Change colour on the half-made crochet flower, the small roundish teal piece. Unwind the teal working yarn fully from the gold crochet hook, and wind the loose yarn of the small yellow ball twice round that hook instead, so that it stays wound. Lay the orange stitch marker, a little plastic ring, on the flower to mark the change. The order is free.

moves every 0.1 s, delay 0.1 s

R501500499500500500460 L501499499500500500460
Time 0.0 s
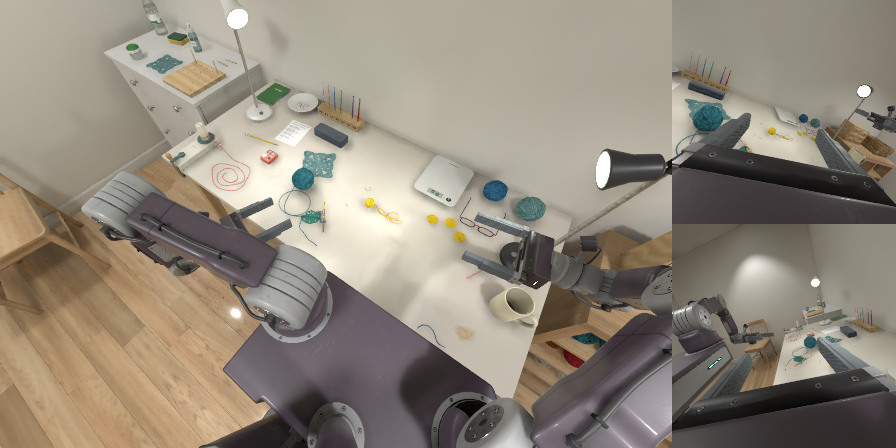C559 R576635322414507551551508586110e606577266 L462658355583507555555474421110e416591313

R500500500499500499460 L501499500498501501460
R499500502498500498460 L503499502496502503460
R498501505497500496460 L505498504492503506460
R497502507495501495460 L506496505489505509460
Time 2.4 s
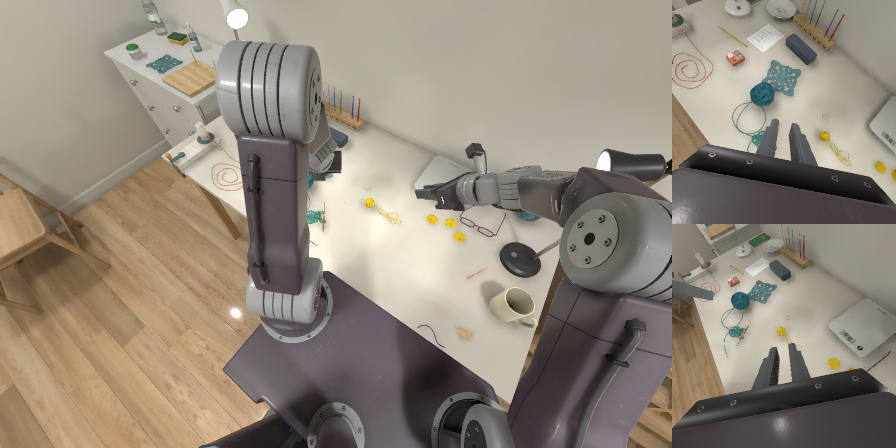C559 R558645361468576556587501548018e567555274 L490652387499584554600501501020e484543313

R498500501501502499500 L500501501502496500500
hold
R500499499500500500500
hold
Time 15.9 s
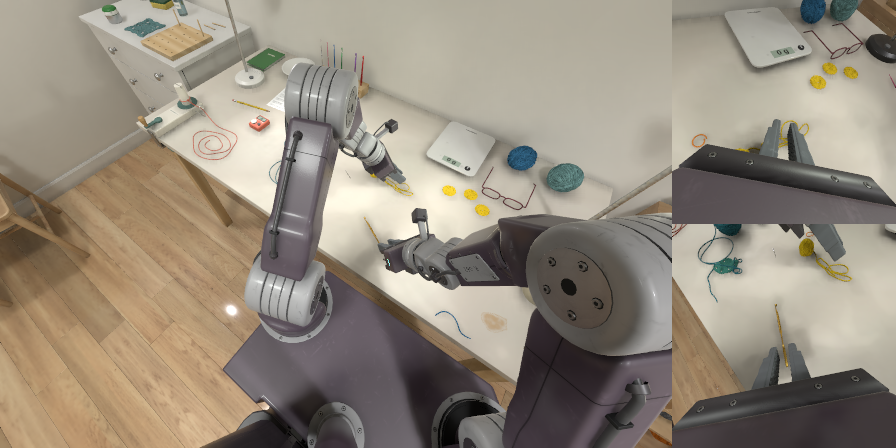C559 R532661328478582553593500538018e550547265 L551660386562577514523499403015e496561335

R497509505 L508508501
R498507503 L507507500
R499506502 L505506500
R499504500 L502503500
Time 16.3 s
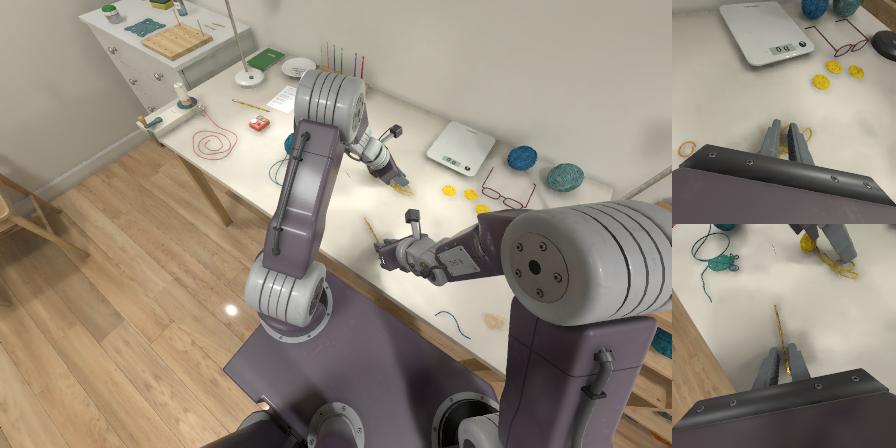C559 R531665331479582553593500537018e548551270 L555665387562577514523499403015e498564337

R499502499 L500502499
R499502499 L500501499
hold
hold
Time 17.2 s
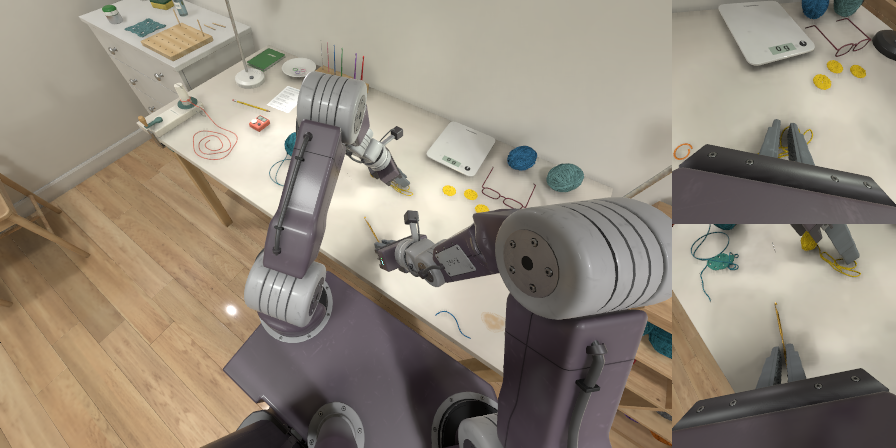C559 R530666331479582554593500537011e548551271 L556666387563576515524500403015e499565338

R500500500500500500497
hold
hold
L500501499500500500497
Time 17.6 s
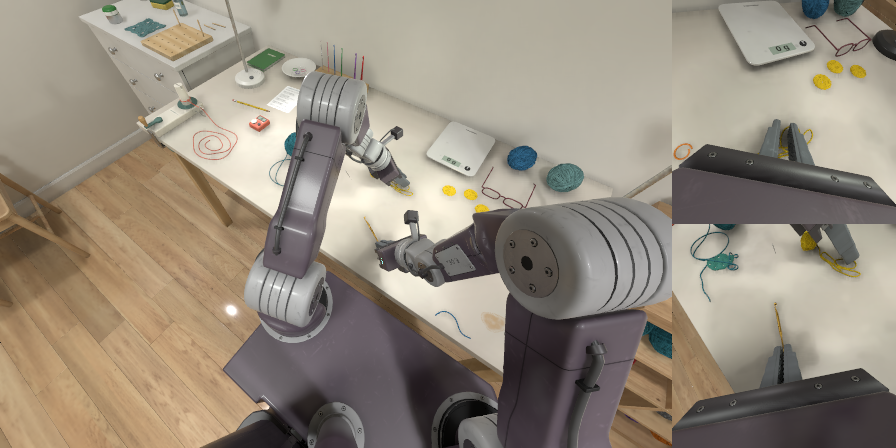C559 R530666331479582554593500537004e548551271 L556666387563576515524500403015e499565338

L500500499
hold
L500500499500500500497
hold
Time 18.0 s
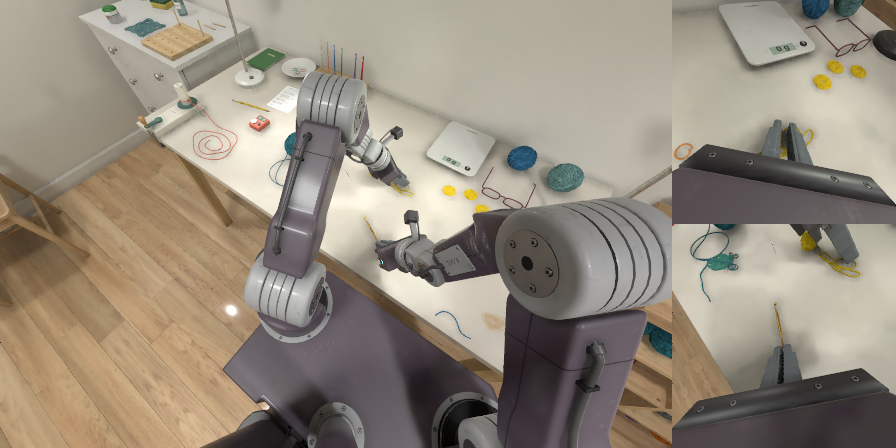C559 R530666331479582554593500537004e548551271 L555666387563576515524500403009e499565338

L500500498500500500497
hold
L500500498500501500497
hold
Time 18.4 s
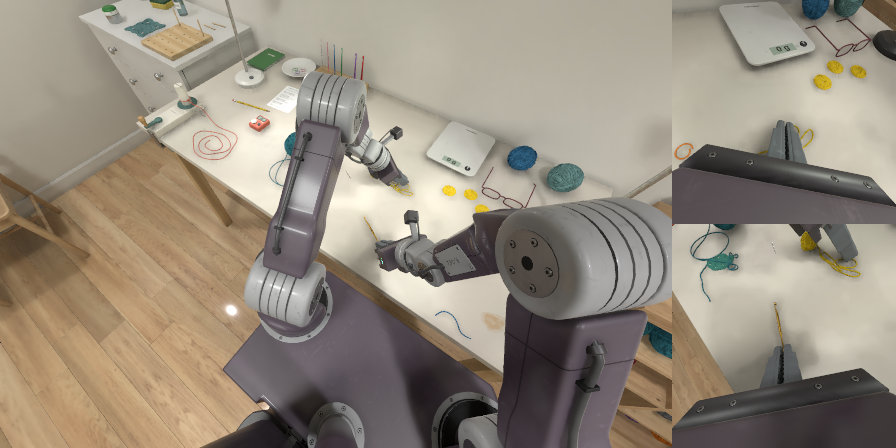C559 R530666331479582554593500537004e548551271 L555666387563576515523500403000e499565338

hold
R500495500 L500494499
R500489501 L500486498
R497484503502499501500 L498476497501502500500
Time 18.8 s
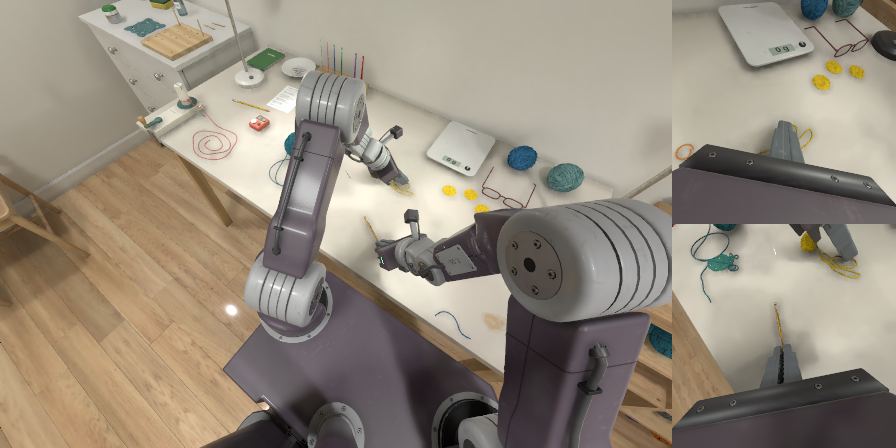C559 R530665331479582553593500537004e548551270 L555664387563576515523500403000e498564338

R493482507504497502500 L495470494502505499500
R488484514508495504500 L489466490502508498500
R484487521511494506500 L483464485502510497500
R482490524512494507500 L477465481501510498500
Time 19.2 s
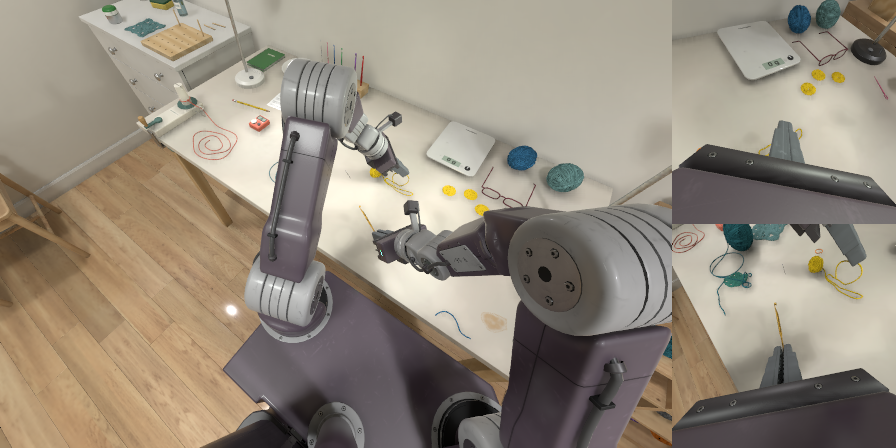C559 R526658337472576559591500542004e549549268 L552651384566575511515502401000e495558333

R481492524512493508500 L474469478501510499500
R483493521512494507500 L473476478500509500500
R485494519511495506500 L474482479499508500500
R488495516510496505500 L477487482498506501500
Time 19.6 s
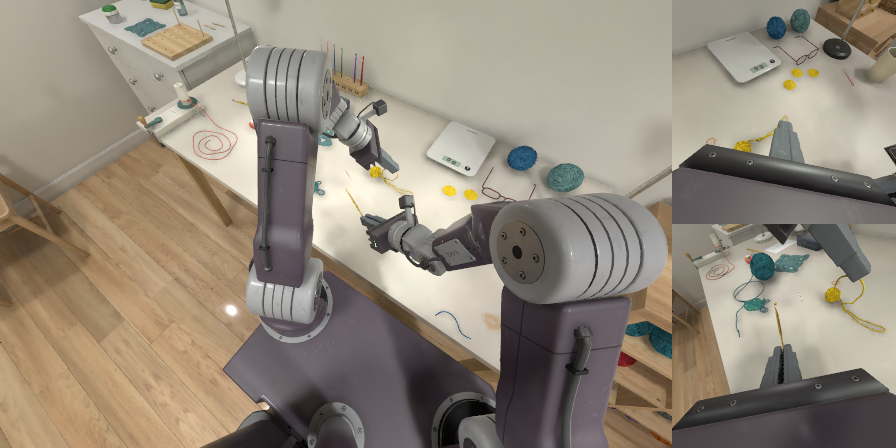C559 R519655347460562567586501550004e549554274 L540639376568574504502503400000e487550325

R490496512508496504500 L480491485497504501500
R493496509506497503500 L485495488498503501500
R495497506504498502500 L489497491498503500500
L494498495
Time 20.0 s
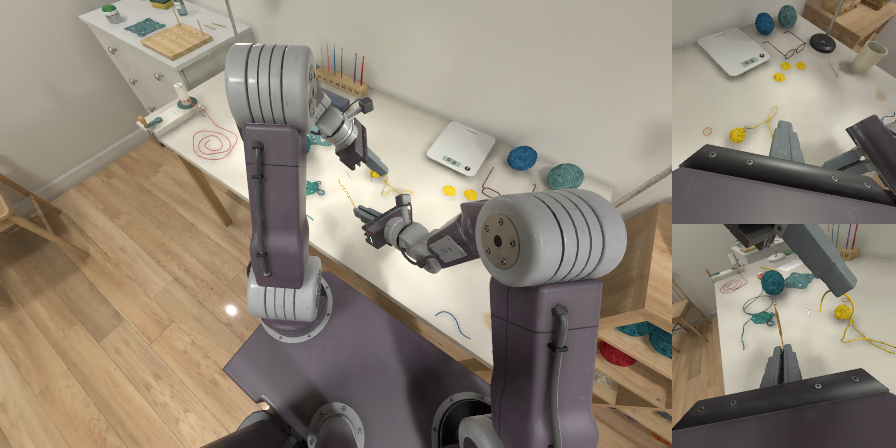C559 R515654352453553571584500555004e549559279 L532636370567574498496501400000e483547321

hold
L501499499500500501500
hold
hold
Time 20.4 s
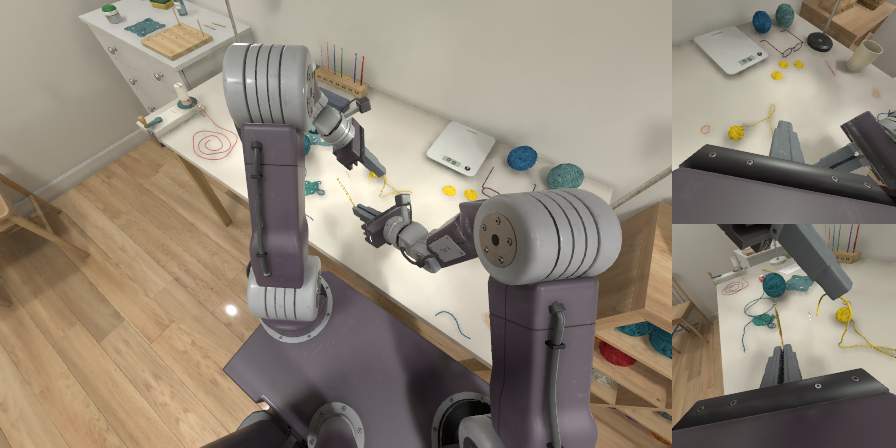C559 R515654353453552571583500555004e549559280 L531636370567574496495500400000e482547321

hold
hold
hold
hold
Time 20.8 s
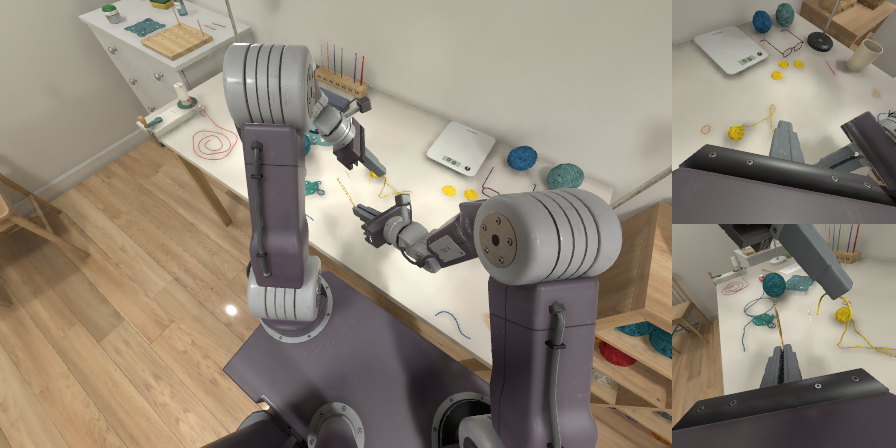C559 R515654353453552571583500555004e549559280 L531636370567574496495500400000e482547321

hold
hold
hold
hold
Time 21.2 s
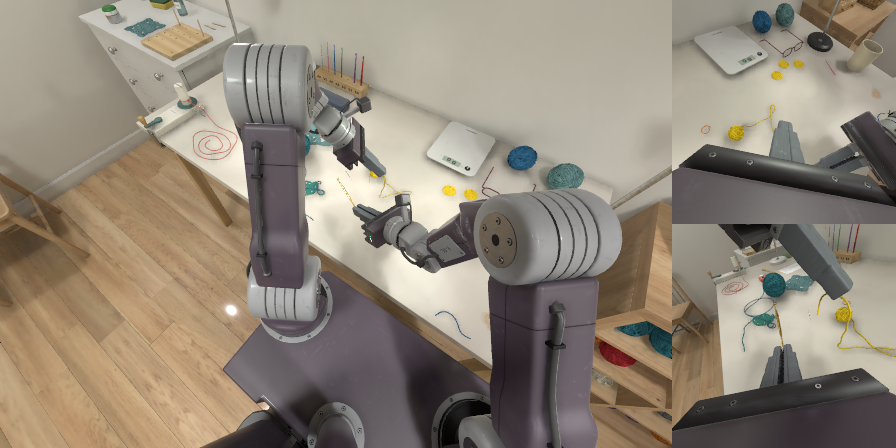C559 R515654353453552571583500555004e549559280 L531636370567574496495500400000e482547321

hold
hold
L494497494
L486495489
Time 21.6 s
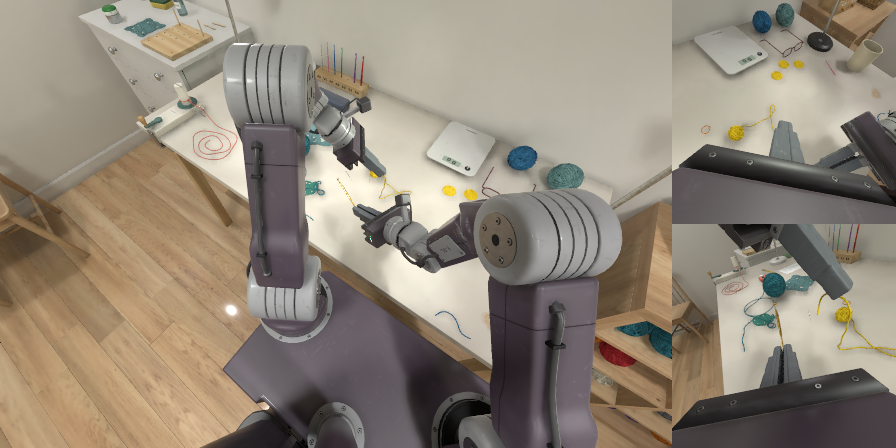C559 R515654353453552571583500555004e549559280 L531636369567574496495500400000e482547321

R500499499 L478493483
L471493479
L466493474
L463495471500500500500
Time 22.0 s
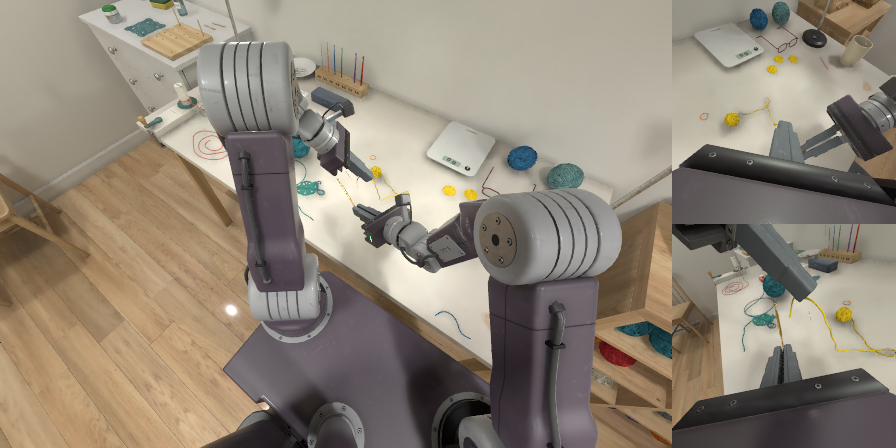C559 R515654353453552571583500555004e549559280 L520633362567574497495500400000e478544316

L462499469
L461504468
L462510470
L463515471
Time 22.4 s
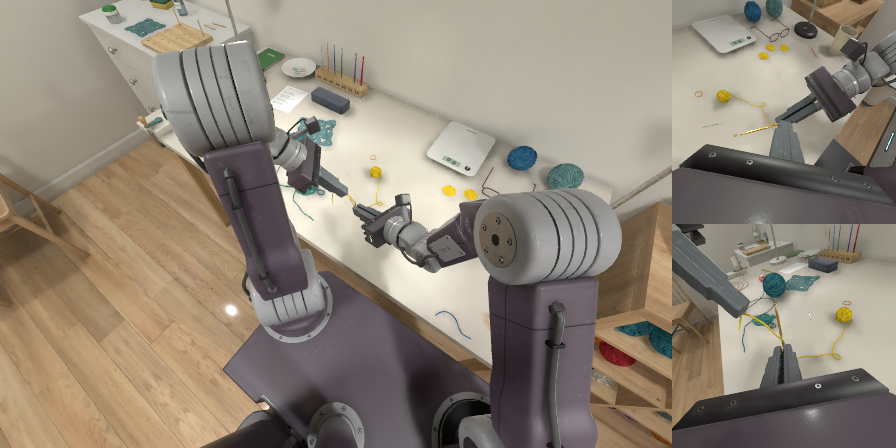C559 R515654353453552571583500555004e549559280 L504634350568574498496501400000e473541307

L462519474
L461522480
L463524494
L466524510
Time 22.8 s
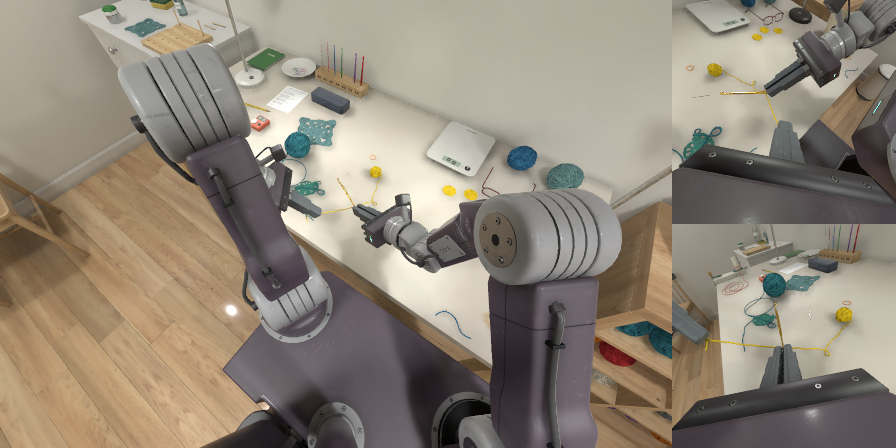C559 R515653353453552571583500555004e549559280 L487642341568573498496500400000e465542308

L477520527
L490514540
L504511546
L514509546
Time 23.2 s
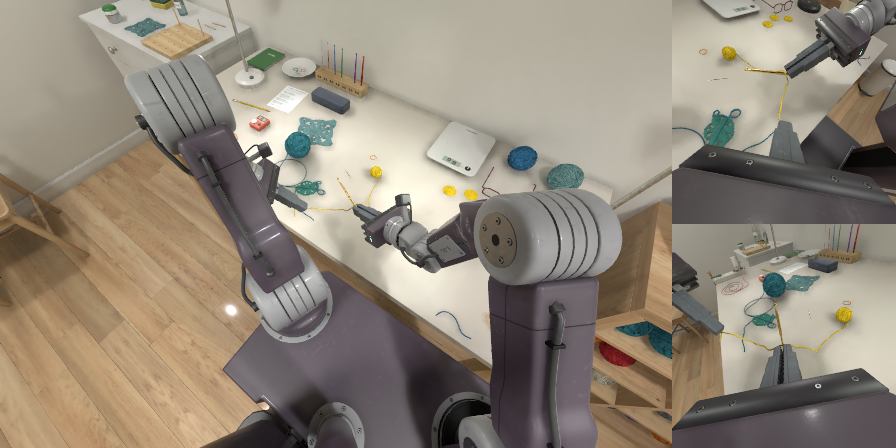C559 R515654353453552571583500555004e550559280 L480650354567574496495499400000e456550320

L524507542
L530505539
L534503537
L536501535
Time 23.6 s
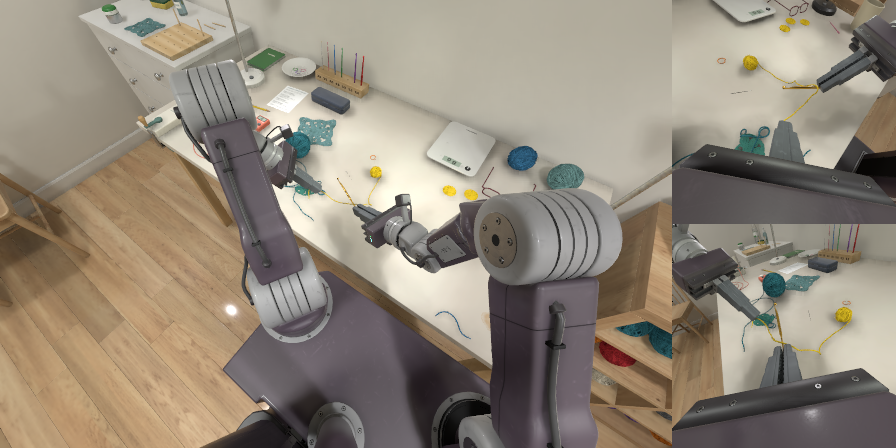C559 R515654353453552571583500555004e549559280 L490653371567574496495499400000e460557331

L541499529
L545496521
L547494508
L547491496
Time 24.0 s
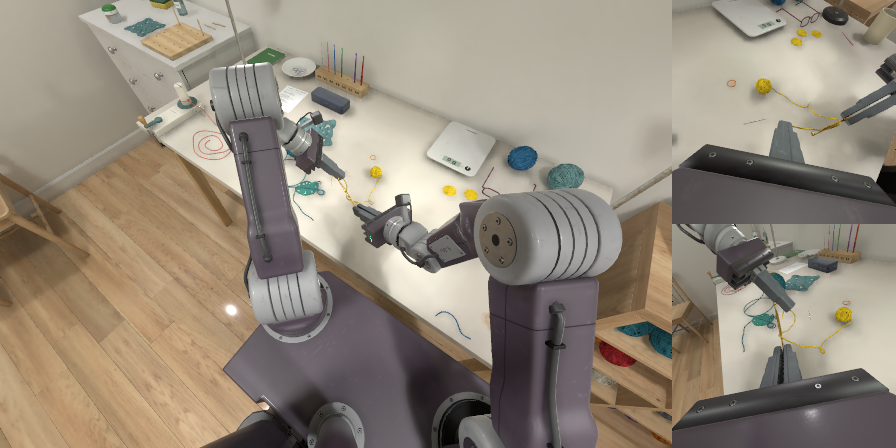C559 R515654353453552571583500555004e549559280 L508653382567574496495499400000e469560337

L542486482
L533482472
L517477465
L501473462
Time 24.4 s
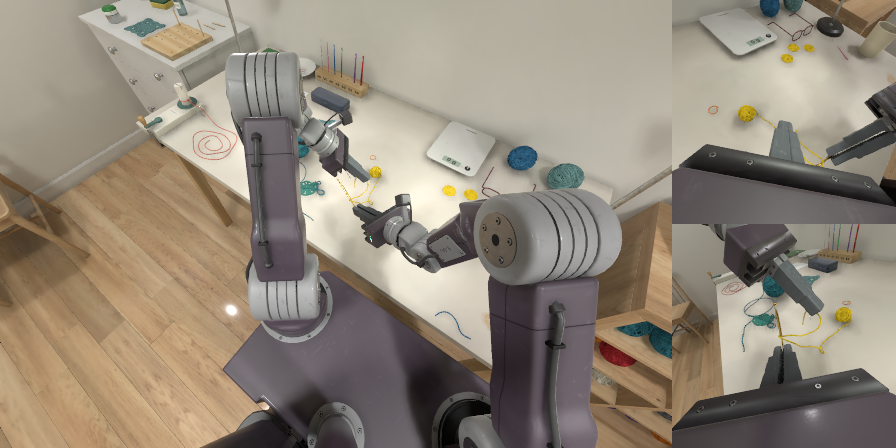C559 R515654353453552571583500555004e549559280 L523647373567575497496500400000e478554331

L486474462
L474479465
L466491468
L462503472
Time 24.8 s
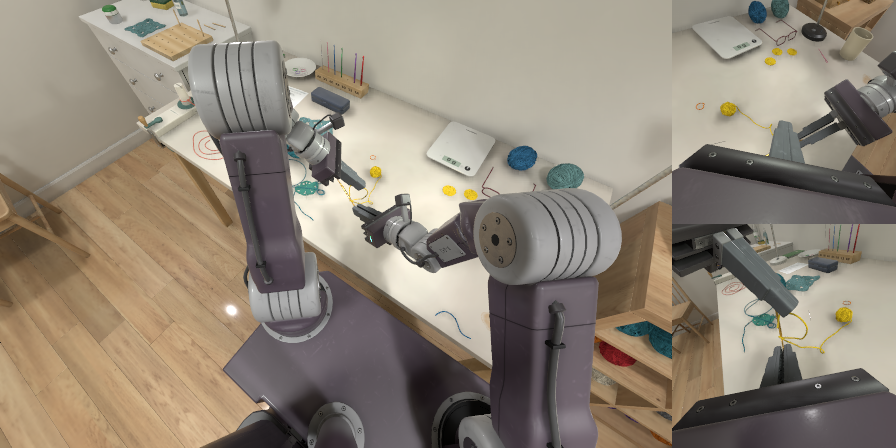C559 R515654353453552571583500555004e549559280 L515637359567574498496501400000e476544316

L461514478
L461522486
L464526500
L469525516
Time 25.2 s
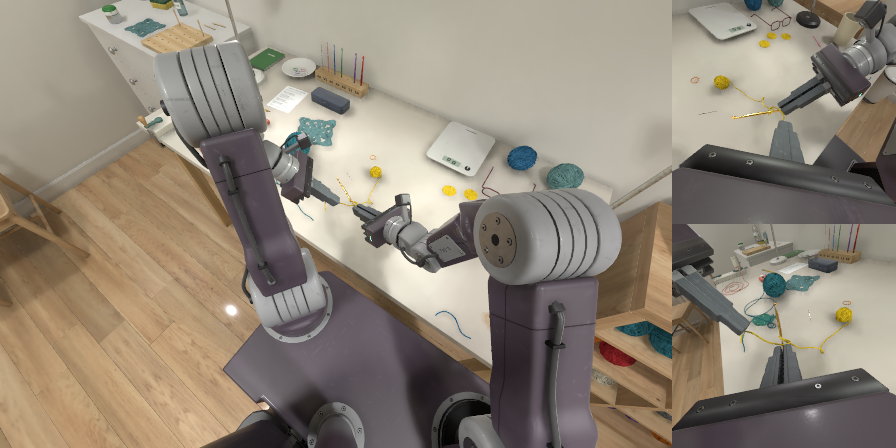C559 R515654353453552571583500555004e549559280 L499644351568574497496500400000e469544314

L479520532
L491514542
L504509546
L514505545
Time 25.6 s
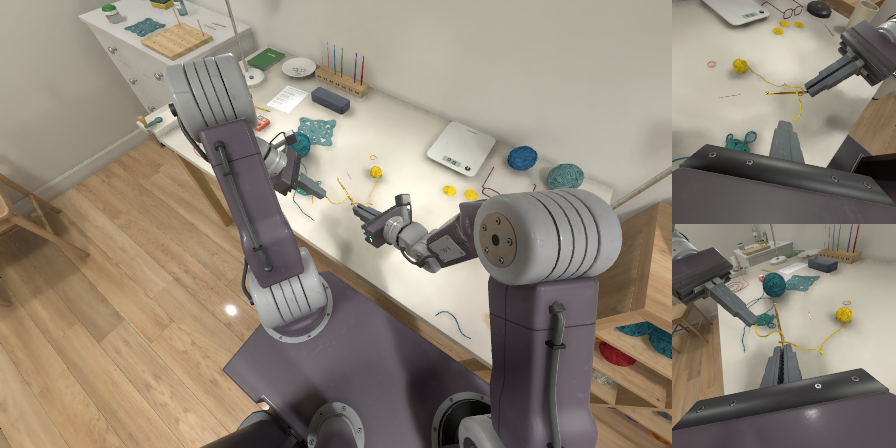C559 R515654353453552571583500555004e549559280 L492652366567574496495499400000e462553327

L525502540
R500500499 L535498532
R500503499497500498500 L541496520
R500506499494500496500 L543496509
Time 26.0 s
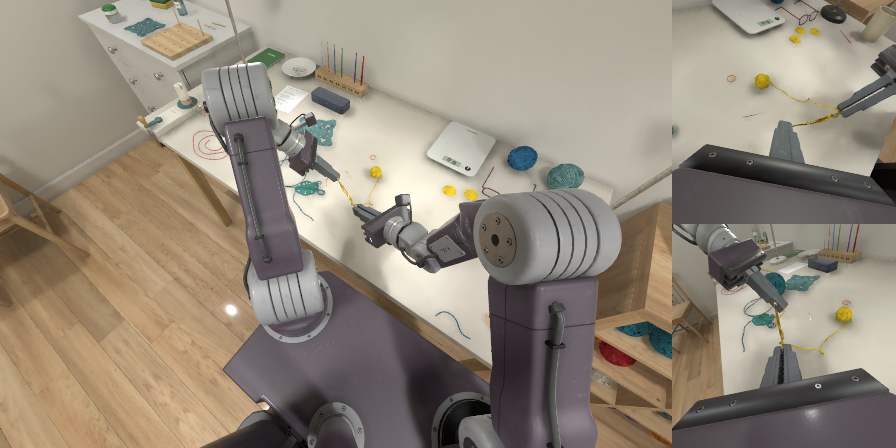C559 R515654353453552571583500555004e549559280 L504653381567574496495499400000e467560336

R499509499491500494500 L540500500
R499511500490500493500 L536505494
R499512500489500492500 L530511490
R499512499489500492500 L523515489
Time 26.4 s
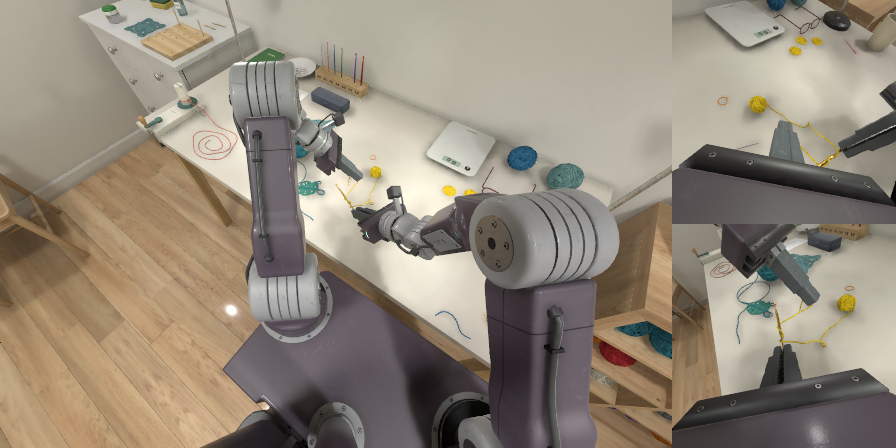C559 R514659353458565563583500555004e547559279 L520654381567574496495500400000e476559337

R500510499490500493500 L516516489
R500509499491500494500 L512515490
R500508499493500495500 L508513493
R501506500495500496500 L505511494
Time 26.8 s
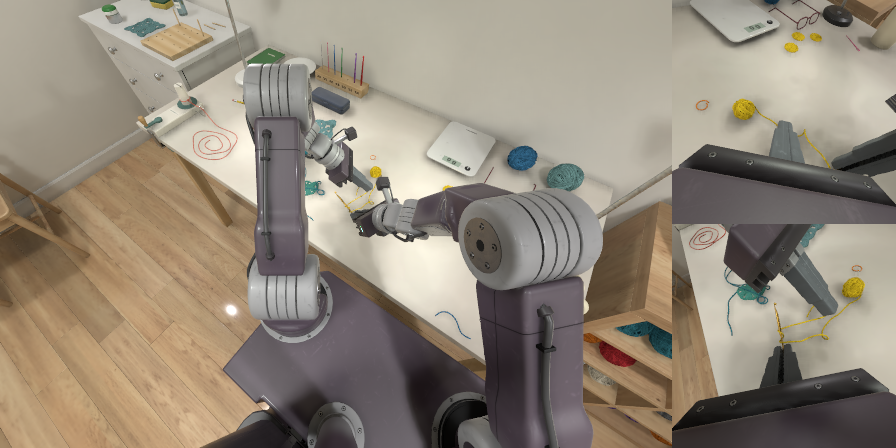C559 R514663353465578552583500555004e545559279 L527661376567574497495500400000e480561338

R501504500496500497500 L503509495
R500502499497500498500 L503505497
L502502498
L500500499
